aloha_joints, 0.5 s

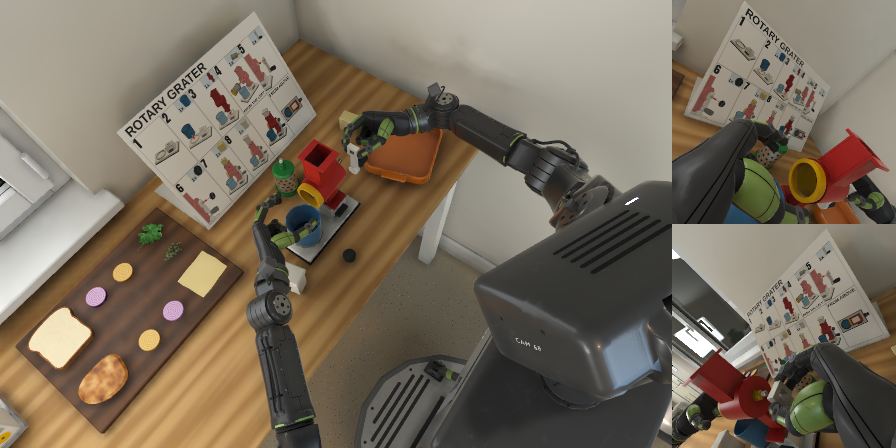R joints 18 44 -12 61 136 -64 -17, 517 -320 138, 2 99 -14, 100 -1 6, 20, tips 15 32 124, 24 68 125, 6 67 125, -10 42 56, -22 42 51. L joints 26 9 -41 84 64 -22 44, 529 -116 147, -1 -98 -19, -100 1 1, 81, tips 15 1 124, 24 -95 126, 6 -94 125, -10 -40 66, -21 -39 59. Torso joints 430. Base. Camera 132 189 1003, 32 -34 -88, -80 -59 -6
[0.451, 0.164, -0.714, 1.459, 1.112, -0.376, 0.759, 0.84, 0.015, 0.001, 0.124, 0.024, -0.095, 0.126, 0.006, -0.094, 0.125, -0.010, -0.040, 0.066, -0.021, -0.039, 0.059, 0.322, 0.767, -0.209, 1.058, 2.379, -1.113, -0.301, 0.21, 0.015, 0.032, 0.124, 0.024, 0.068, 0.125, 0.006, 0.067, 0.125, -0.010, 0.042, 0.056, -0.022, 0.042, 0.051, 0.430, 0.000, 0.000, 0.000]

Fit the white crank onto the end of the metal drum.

[0.456, 0.137, -0.720, 1.436, 1.093, -0.367, 0.755, 0.84, 0.015, 0.001, 0.124, 0.024, -0.095, 0.126, 0.006, -0.094, 0.125, -0.010, -0.040, 0.066, -0.022, -0.040, 0.059, 0.346, 0.758, -0.219, 1.038, 2.365, -1.110, -0.301, 0.06, 0.018, 0.058, 0.113, 0.022, 0.055, 0.121, 0.005, 0.053, 0.119, -0.011, 0.042, 0.057, -0.021, 0.041, 0.051, 0.430, 0.000, 0.000, 0.000]
